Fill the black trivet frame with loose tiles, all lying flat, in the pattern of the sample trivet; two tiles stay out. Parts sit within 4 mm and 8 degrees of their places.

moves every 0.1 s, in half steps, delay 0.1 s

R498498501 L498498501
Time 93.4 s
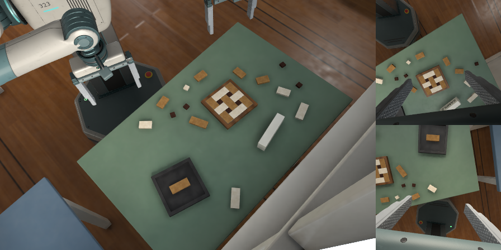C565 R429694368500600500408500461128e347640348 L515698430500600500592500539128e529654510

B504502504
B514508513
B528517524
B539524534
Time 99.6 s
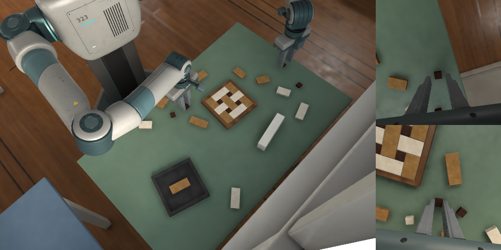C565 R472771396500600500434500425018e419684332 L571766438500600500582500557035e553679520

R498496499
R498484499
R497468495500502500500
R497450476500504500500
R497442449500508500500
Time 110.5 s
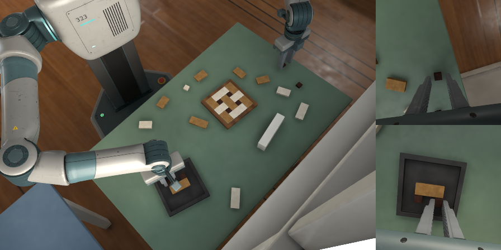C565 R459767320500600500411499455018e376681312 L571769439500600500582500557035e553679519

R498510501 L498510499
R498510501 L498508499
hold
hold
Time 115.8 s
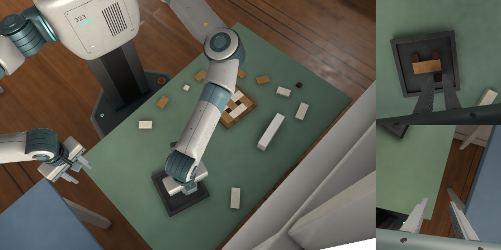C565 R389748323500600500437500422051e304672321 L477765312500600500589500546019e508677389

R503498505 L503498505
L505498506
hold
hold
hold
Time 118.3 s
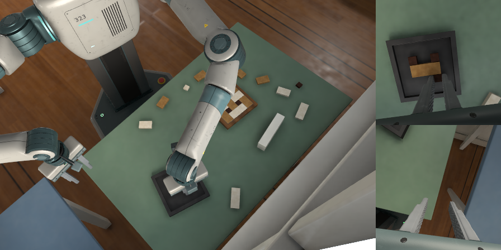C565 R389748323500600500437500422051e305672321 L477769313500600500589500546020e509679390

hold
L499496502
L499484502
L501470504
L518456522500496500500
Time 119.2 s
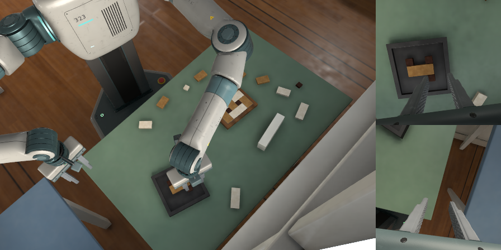C565 R389748323500600500437500422051e305672321 L482762318501600500587499549046e516673395

L597492608502480501500
L597494608502478501500
L596498610502478501500
L596498610502478501500e579490605
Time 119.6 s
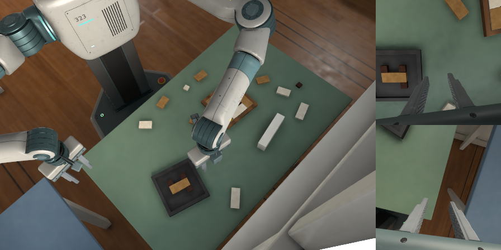C565 R389747323500600500437500422051e305672321 L498760335500600500581500559046e532668410

L597498608500478500500e572488607
L597498608500478500500
L596498610502478501500
L599498609502478501500
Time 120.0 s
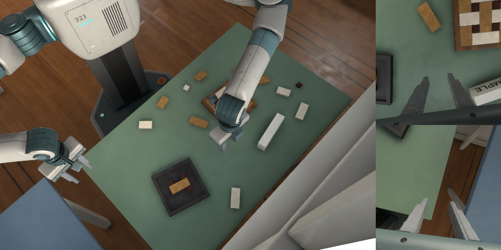C565 R389747323500600500437500422051e304672321 L515760354500600499572500570046e547666432

L599498609502478501500e549500615
L597500608502478501500e543500615
L596498610500480500500e537500620
L597498608500480500500e531506618
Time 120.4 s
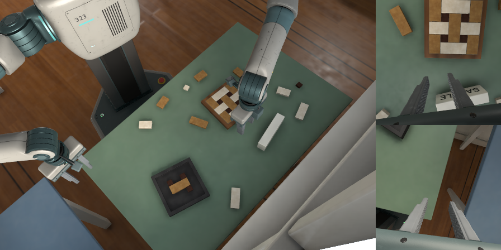C565 R389747323500600500437500422051e304672321 L529760369500600500564500577046e554666447

L597498608500478500500e525506618
L597500608502478501500
L597500608502478499500
L597502608502478499500
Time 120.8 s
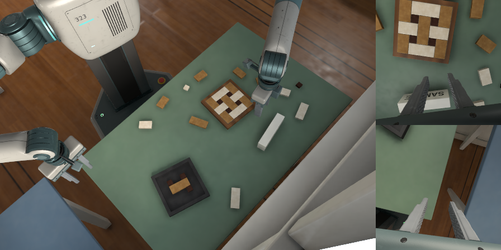C565 R389747323500600500437500422051e305672321 L545760386500600499554501584046e559667467

L596508606501478498500
L583518594500482500500e501518586
L567530576500486500500
L542534548
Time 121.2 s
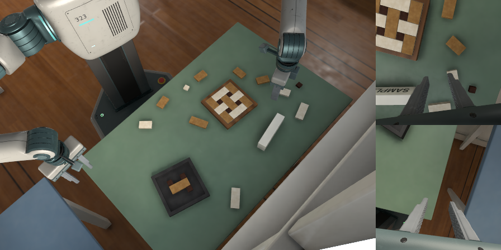C565 R389747323500600500437500422051e305672321 L561761403500600500544500590046e560670486

L522532525
L507520511501498498500
hold
L498502501
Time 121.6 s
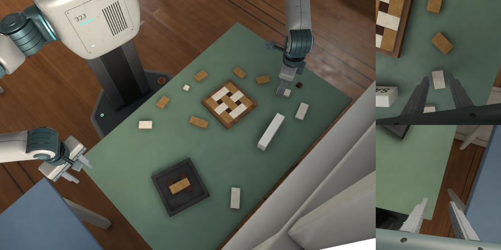C565 R389747323500600500437500422051e305672321 L566766409500600500541500591046e560673490

hold
hold
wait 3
L496498499
hold
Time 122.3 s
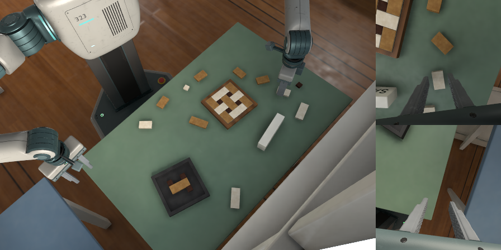C565 R389747323500600500437500422051e305672321 L566767409500600500540500591046e560673490

hold
hold
hold
L498508501
L497518503500498500500
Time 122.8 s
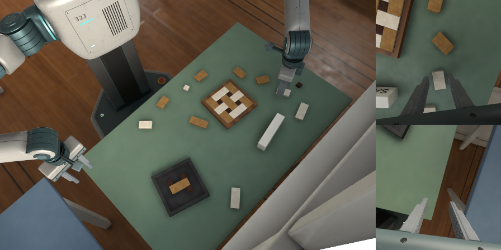C565 R389747323500600500437500422051e305672321 L566767409500600500540500591046e560673490

L497522503
L499520504
hold
hold
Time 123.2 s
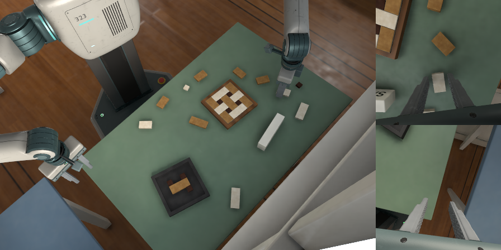C565 R389747323500600500437500422051e305672321 L566770409500600500540500592046e560674489

hold
hold
L498498499500500500477
hold
hold
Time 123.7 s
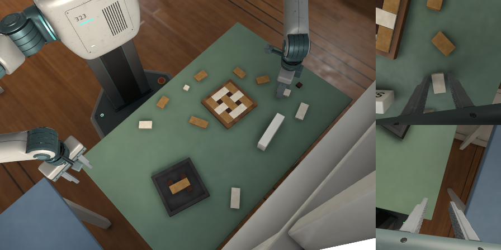C565 R389747323500600500437500422051e305672321 L566771409500600500540500592032e560674489

hold
L499490502
L499476502
L489456495500502500500
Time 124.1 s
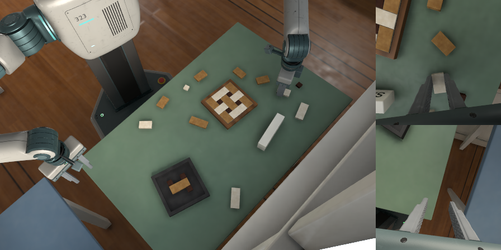C565 R389747323500600500437500422051e305672321 L566770409500600500540500592029e560674489

L470438481500506500500
L445434461500510500500e499466462
L418444438500516500500
L398462421500520500500
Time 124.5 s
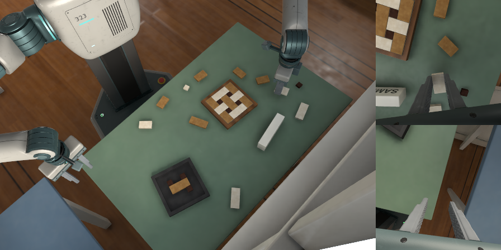C565 R389747323500600500437500422051e305672321 L561762405500600500543500590029e560671489

L388480414500522500500
L383490411500522500500e492484387
L381496410499522502500e486486379
L381496410499522502500e480484377
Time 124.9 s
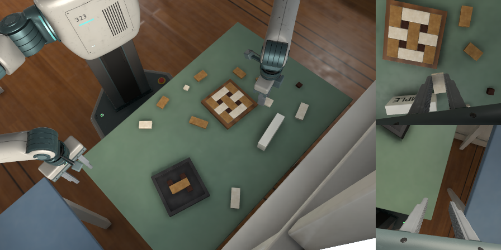C565 R389747323500600500437500422051e305672321 L543758391501600500553499585029e559667474

L383498411499522502500e475490375
L383498411500522500500e469494374
L383498411500522500500e463496374
L383498411498522499500e454496374
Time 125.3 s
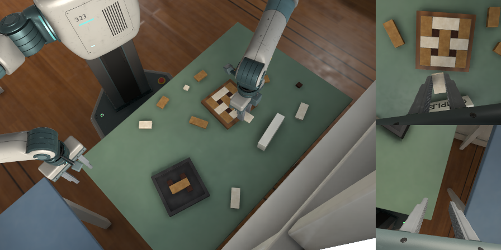C565 R389747323500600500437500422051e305672321 L524758376500600501563499577029e556665454

L383498411498522501500e449502376
L383498411498522501500e443502378
L383498411499522502500e436506379
L383498411500522500500e431506383
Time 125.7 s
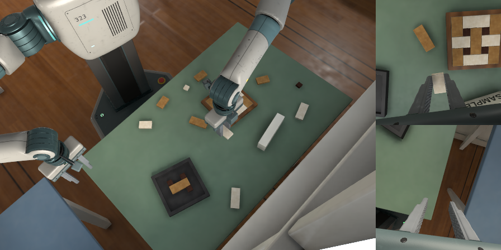C565 R389747323500600500437500422051e305672321 L506758362500600500572499569029e548664434

L383498411500522500500e424510385
L383498411498522499500e418512390
L383500411498522501500e413512394
L383500411498522501500e407514399
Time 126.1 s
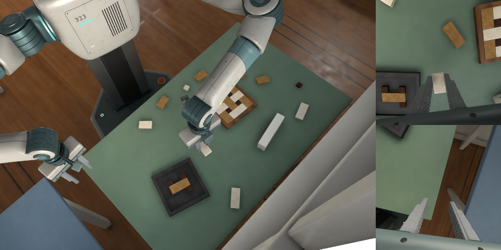C565 R389747323500600500437500422051e305672321 L484758345500600501581499558029e532666410

L384504413498522501500e400518401
L394514420498520499500
L410524431498518499500
L437532452
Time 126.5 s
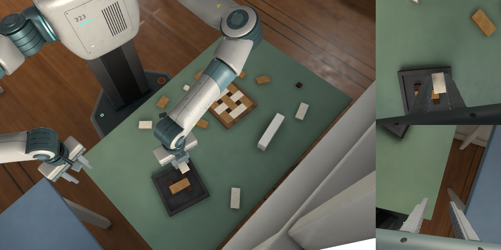C565 R389747323500600500437500422051e305672321 L468760333500600501587499550029e520667399

L464532475498508501500
L486524492
L498514499
hold
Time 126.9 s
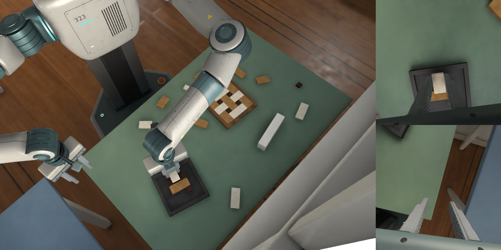C565 R389747323500600500437500422051e305672321 L462765328500600500589500546029e512672392

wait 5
L501498504
hold
hold
hold
hold
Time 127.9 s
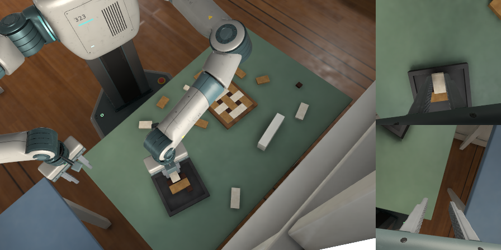C565 R389747323500600500437500422051e305672321 L462765328500600500589500545029e513673392

L503500503500498500500
L503502503
L503504503
L501506502
L502504501
L502504501
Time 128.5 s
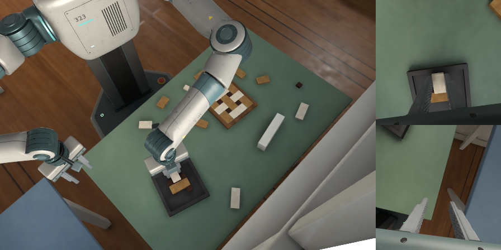C565 R389747323500600500437500422051e305672321 L463766328500600500589500546029e513674393

L502504501
L499506502
L499508502
L499510502
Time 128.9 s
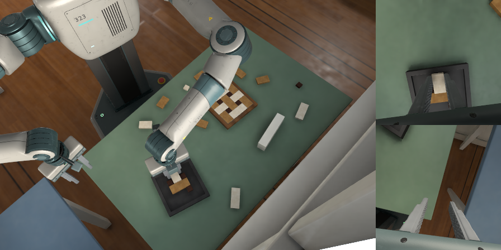C565 R389747323500600500437500422051e305672321 L463767328500600500589500546029e513674392

hold
hold
hold
hold
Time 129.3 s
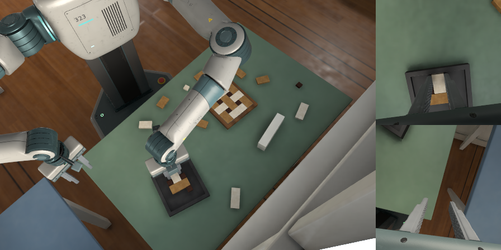C565 R389747323500600500437500422051e305672321 L463769328500600500589500546029e513675392

L501498502500500500510
L501498502500500500509
hold
hold
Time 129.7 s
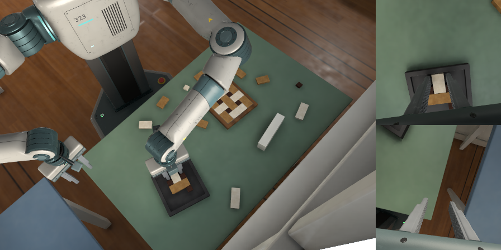C565 R389747323500600500437500422051e305672321 L463769328500600500589500546038e513675392

L499490504
L499476504
L510456509500502500500e508470509
L527438521500508500500
L554434541500516500500
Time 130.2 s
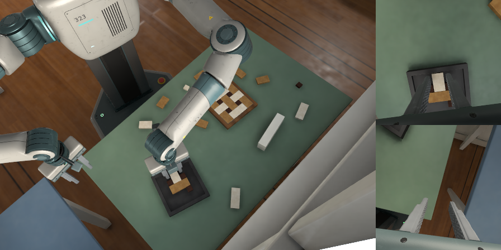C565 R389748323500600500437500422051e305672321 L463765328500600500589500546038e513674393

L582446562500526500500
L602464577500530500500e587472578
L613480584500534500500
L616490587500536500500
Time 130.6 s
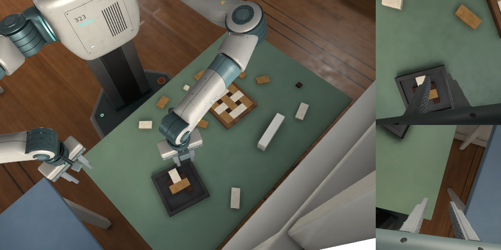C565 R389747323500600500437500422051e305672321 L476757337500600500594500533038e524667402

L615496589502536501500
L617498589502536499500
L618498588502536499500e573502603
L618498588501536498500e568500608
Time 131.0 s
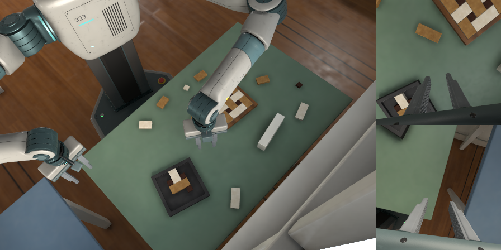C565 R389747323500600500437500422051e305672321 L495756351500600500599500514038e538666418

L618498588500536500500e561498610
L616498587500536500500
L618498588500536500500
L616498587501536498500
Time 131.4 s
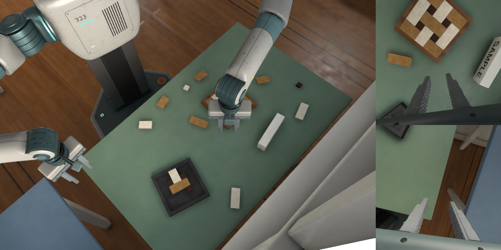C565 R389747323500600500437500422051e304672321 L514756365500600499600500493038e549666437

L618498588501536498500
L616498587502536499500e532508610
L616498587502536499500e525510604
L616498587502536501500e520506602
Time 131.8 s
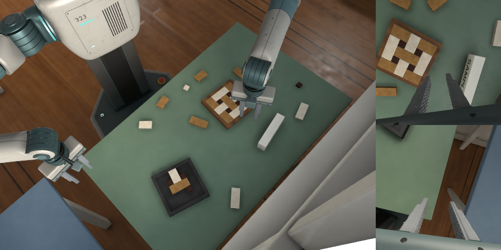C565 R389747323500600500437500422051e304672321 L533756378500600500596500473038e556668456

L618500588501534498500e515508603
L618498588500534500500
L616498587501536498500
L616498587501536498500
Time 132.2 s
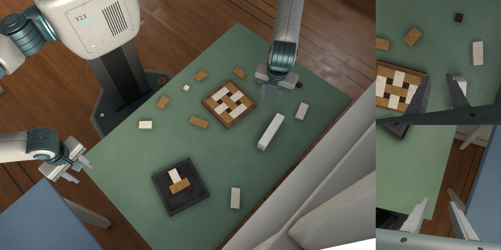C565 R389747323500600500437500422051e305672321 L552756392500600500589500455038e559669473

L616500587501536498500
L616506587501536498500e498512568
L614514586501536498500
L602528577501532498500
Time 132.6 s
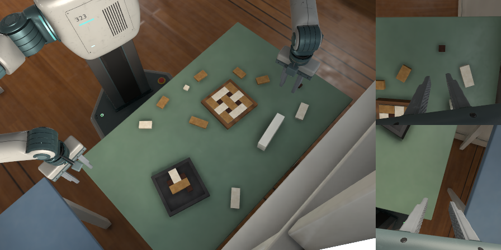C565 R389747323500600500437500422051e305672321 L571757406500600500578500438038e560672487

L580544561501526498500
L552550541501516498500
L527546523
L510530509
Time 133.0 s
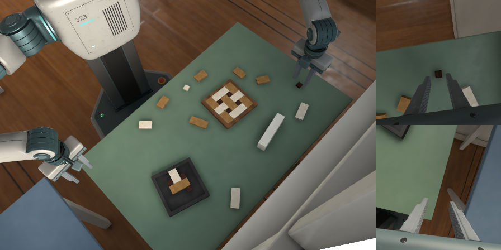C565 R389747323500600500437500422051e305672321 L584763415500600500569500427038e559675494

hold
hold
hold
hold
hold
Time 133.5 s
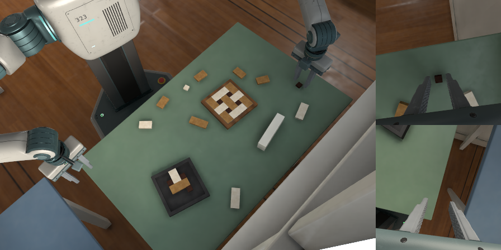C565 R389747323500600500437500422051e305672321 L585767416500600500568500427038e559677494

hold
L498498499
L496498499
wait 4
L499508502500500500497
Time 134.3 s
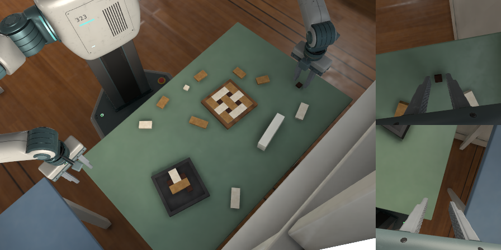C565 R389747323500600500437500422051e305672321 L584767415500600500568500427038e559677494

L499520502
L499524502
L499520502
L499510502
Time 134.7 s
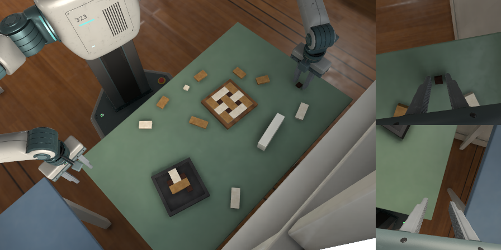C565 R389747323500600500437500422051e305672321 L584770415500600500568500427035e560678494

hold
L498500501
hold
hold
L498498501500500500478
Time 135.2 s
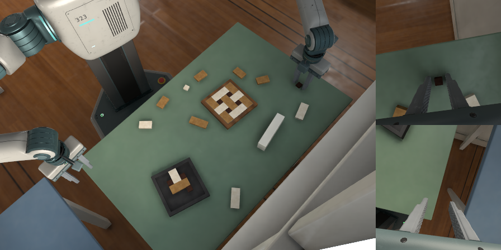C565 R389747323500600500437500422051e305672321 L584771416500600500568500427035e560678493

hold
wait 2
L499490502
L499476502e500490500
L493452496500502500500e499478498
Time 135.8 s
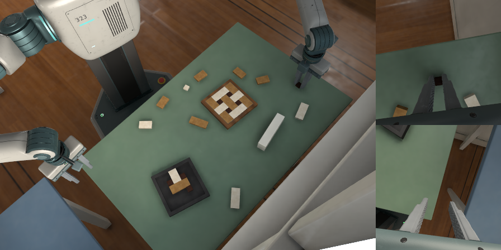C565 R389747323500600500437500422051e305672321 L584770416500600500568500427019e560678494

L481428486500508500500
L460418465500518500500
L434422441500528500500
L413444422500538500500
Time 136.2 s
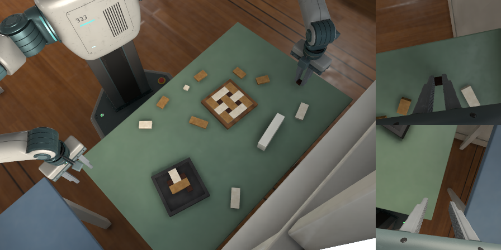C565 R389747323500600500437500422051e305673321 L582762414500600500566500425019e559675494

L400466409500544500500
L393482405500548500500e502482409
L391492403500548500500e499480399
L389496402499548502500
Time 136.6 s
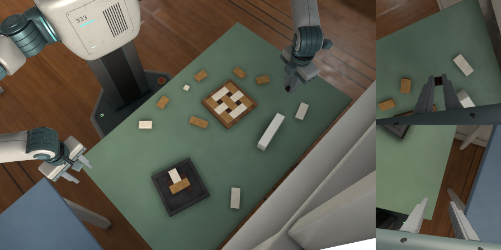C565 R389747323500600500437500422051e305673321 L568755400501600500547500412019e560671484

L389500402499548502500
L391498403499548502500
L391498403500548500500e481496384
L391496403498548499500e476492386
